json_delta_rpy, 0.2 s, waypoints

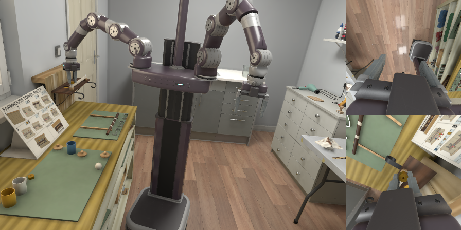R -29 -692 282, 0 1 -100, 84 -54 0, 26. L 337 414 405, 0 0 -100, 0 -100 0, 94. Base. Camera 1365 313 739, -91 -20 -37, -25 96 10

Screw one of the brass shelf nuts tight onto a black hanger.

{"right": {"position": {"x": -2.2, "y": -3.9, "z": -2.1}, "grip": 0.00}, "left": {"position": {"x": 0.0, "y": 0.1, "z": -0.1}}}
